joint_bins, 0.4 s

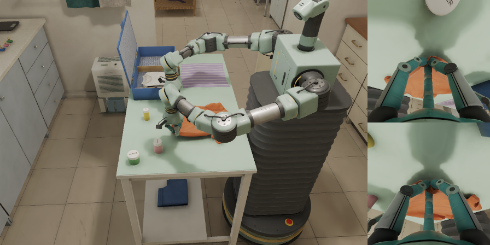R joints 80 26 -83 74 122 -106 -114, 577 -133 904, -7 13 -99, -96 -26 4, 4, tips 0 -6 148, 9 7 149, -10 7 147. L joints 77 18 -78 70 120 -111 -108, 576 75 904, -8 -13 -99, 97 -25 -4, 3, tips 0 7 149, 9 -6 148, -9 -7 148. Torso joints 377. Base. Camera 573 1094 1855, -3 -75 -66, -100 4 -1

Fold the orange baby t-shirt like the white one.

122 119 128 111 113 133 118 0 128 128 128 128 128 128 128 128 128 123 118 128 108 112 133 115 0 128 128 128 128 128 128 128 128 128 128 128 128 128
